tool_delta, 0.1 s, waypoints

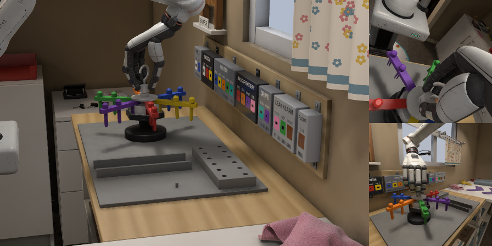R -123 407 1815, 0 100 -1, -96 0 27, 22, tips 20 44 176, 30 85 178, 5 88 178, -17 81 173, -39 84 155. Base. Camera 583, 0 28 96, 100 0 0

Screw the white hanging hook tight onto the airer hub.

R500495502500500471505t500497500i500501500m500501500r500504500l500503500 B501500500
